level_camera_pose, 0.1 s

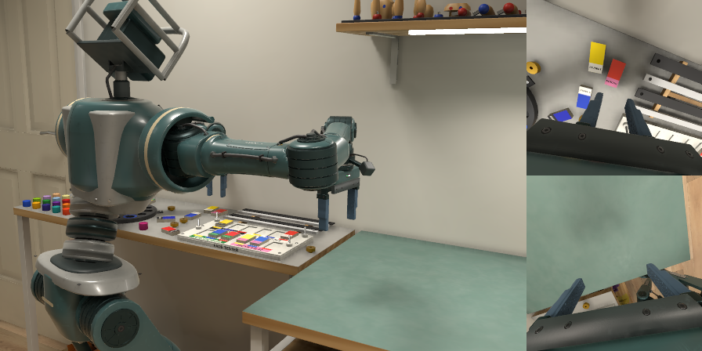R 176 351 1258, 1 100 0, -63 1 -77, 110. L -156 429 1862, 0 100 0, 91 0 -41, 40. Base. Camera 514, 0 19 98, 100 -1 0
R544588565501600500437501423110 L461607715500600500591500459040 B500500500

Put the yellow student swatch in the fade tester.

L456608729500600500592500460040
